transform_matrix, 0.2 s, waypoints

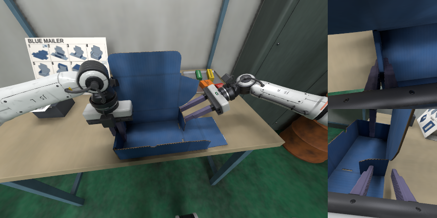R 493 -143 48, -2 87 -50, 100 2 0, 49. L 419 119 24, 0 0 -100, 1 -100 0, 9. Base. Head -7 44. Camera 151 -11 417, 72 -9 -69, -13 -99 0
right matrix: -0.009 1.000 -0.015 0.493 0.501 0.018 0.865 -0.143 0.866 0.000 -0.501 0.048; gripper: 0.049
left matrix: 1.000 0.007 0.000 0.419 0.007 -1.000 0.000 0.119 0.000 0.000 -1.000 0.024; gripper: 0.009
base: 0.000 0.000 0.000
head: -0.126 0.762

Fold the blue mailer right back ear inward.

right matrix: -0.006 1.000 -0.020 0.492 0.485 0.021 0.874 -0.110 0.875 -0.004 -0.485 0.048; gripper: 0.025
left matrix: 1.000 0.021 0.001 0.419 0.021 -1.000 -0.007 0.119 0.001 0.007 -1.000 0.021; gripper: 0.000
base: -0.001 0.000 0.000
